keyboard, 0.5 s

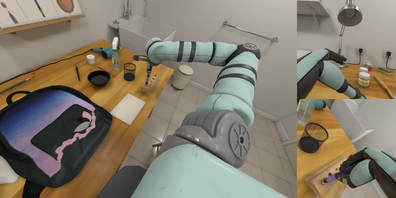R 71 370 509, 0 100 1, 16 -1 99, 6, tips 12 30 103, 20 47 104, 7 49 105. L -455 410 -310, -30 43 85, 91 41 11, 81, tips 13 10 103, 18 -89 104, 3 -89 105. Base. Head -55 43. Camera 528, 14 76 64, 98 -18 0

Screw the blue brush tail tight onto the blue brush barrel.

R> r3 q2 z3 thumb -5 -21 8 index 1 9 3 middle 1 14 6
